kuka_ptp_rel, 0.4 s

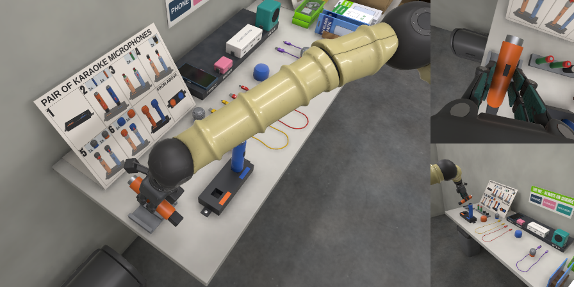R joints 108 -3 66 79 92 61 71, 808 286 116, 36 8 -93, 20 -98 -1, 34. Torso joints 638. Base. Camera 427 439 815, 45 -42 -79, -67 -74 1

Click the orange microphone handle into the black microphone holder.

PTP_REL {A1 6.05, A2 2.98, A3 -5.53, A4 14.84, A5 -21.55, A6 -5.37, A7 22.94}
GRIP(24.6)
